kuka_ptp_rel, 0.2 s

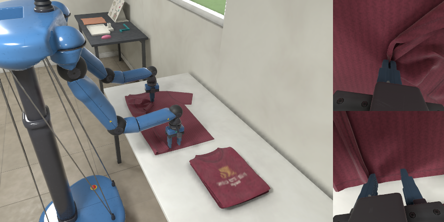R joints 0 18 78 0 -96 -91, 547 -219 32, 0 0 -100, 100 0 0, 48. L joints 8 31 57 0 -88 -108, 611 286 28, 0 0 -100, -98 17 0, 2. Torso joints 727. Base. Camera 20 -1251 1050, 35 75 -56, 91 -41 2

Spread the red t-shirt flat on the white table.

R: PTP_REL {A1 0.06, A2 0.09, A3 -0.22, A4 0.00, A5 0.12, A6 -0.06}
L: GRIP(0.0)
